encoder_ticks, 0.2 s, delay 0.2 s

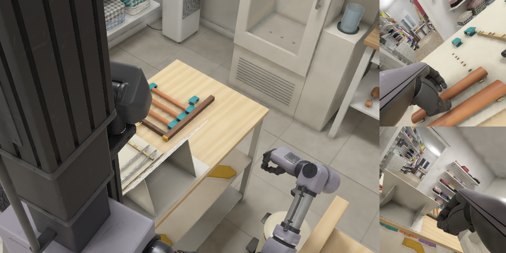R joints 39 27 88 87 -90 -49, 602 -249 1143, 17 47 -87, 30 81 50, 0, tips 14 40 124, 21 50 125, 5 50 124, -12 41 60, -27 39 55. L joints -28 -2 115 -39 -81 83, 246 364 834, 0 0 -100, -17 -98 0, 28, tips 15 -25 124, 22 -68 125, 5 -69 125, -11 -40 66, -27 -38 60. Torso joints 533. Base. Camera -299 -384 2231, 62 29 -73, 48 -88 5
2493,2356,3049,3035,1025,1492,0,14,40,124,21,50,125,5,50,124,-12,41,60,-27,39,55,1729,2021,3356,1605,1127,2993,28,15,-25,124,22,-68,125,5,-69,125,-11,-40,66,-27,-38,60,533,0,0,2048

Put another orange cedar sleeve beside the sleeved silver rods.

2493,2357,3049,3035,1025,1492,0,16,44,123,21,49,124,5,49,125,-12,41,60,-27,39,55,1729,2021,3339,1604,1142,3005,28,15,-26,124,22,-68,125,5,-68,125,-11,-40,67,-27,-38,60,533,0,0,2048
